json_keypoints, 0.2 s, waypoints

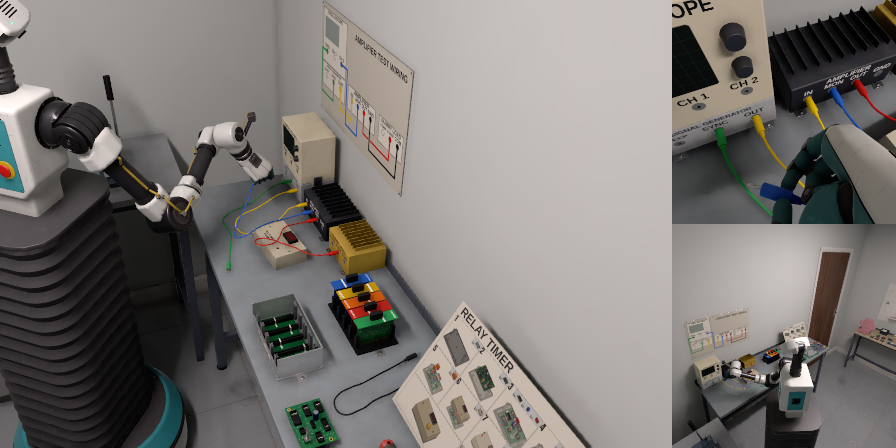R 509 -408 119, 49 33 -81, 0 -93 -38, 1, tips 17 35 106, 18 58 108, 7 44 66, -10 42 59, -22 41 53. Base. Camera -1124 -1164 1207, 78 23 -58, 31 -95 3
{"arm": {"points": [449.9, -448.0, 216.3, 508.5, -398.5, 123.4, 508.6, -418.0, 115.4], "thumb": [17.4, 35.3, 105.7], "index": [18.3, 58.3, 107.6], "middle": [6.6, 44.4, 65.9], "ring": [-10.2, 41.9, 58.6], "little": [-21.5, 40.7, 53.0]}, "base": [0.0, 0.0, 0.000]}

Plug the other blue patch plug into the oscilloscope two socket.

{"arm": {"points": [456.7, -449.6, 213.0, 524.3, -415.7, 119.3, 520.0, -433.8, 111.8], "thumb": [17.8, 38.0, 104.6], "index": [18.5, 55.6, 106.4], "middle": [6.6, 44.4, 66.1], "ring": [-10.5, 42.2, 58.6], "little": [-21.1, 40.7, 52.9]}}
